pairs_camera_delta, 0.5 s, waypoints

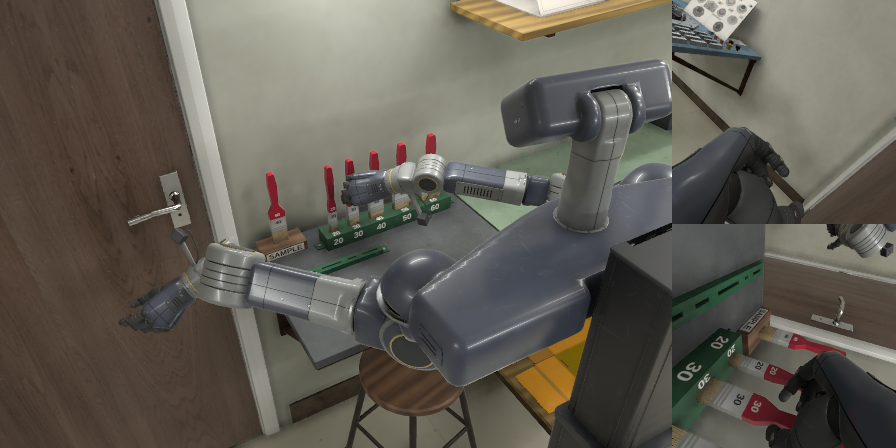R 43 -76 1454, -34 -8 94, -90 33 -30, 15, tips 14 26 124, 15 68 125, 7 43 72, -10 41 62, -21 39 58. L -427 184 1205, -83 26 49, 24 -63 74, 18, tips 15 -24 125, 16 -70 126, 6 -44 74, -10 -40 66, -21 -39 59. Base. Camera 959, -7 -80 -60

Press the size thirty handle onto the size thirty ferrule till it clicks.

R: position x=+47 y=+5 z=-71 grip=+13 thumb thumb_x=+1 thumb_y=-9 thumb_z=+0 index index_x=+0 index_y=+8 index_z=+0 middle middle_x=+0 middle_y=+0 middle_z=+2 ring ring_x=+0 ring_y=+0 ring_z=+4 little little_x=+0 little_y=+0 little_z=+0 | L: position x=+0 y=+0 z=+0 grip=-1 thumb thumb_x=+0 thumb_y=+0 thumb_z=+0 index index_x=+0 index_y=+0 index_z=+0 middle middle_x=+0 middle_y=+0 middle_z=+0 ring ring_x=+0 ring_y=+0 ring_z=+0 little little_x=+0 little_y=+0 little_z=+0 | base forward=+0 left=+0 turn_left=+0.0
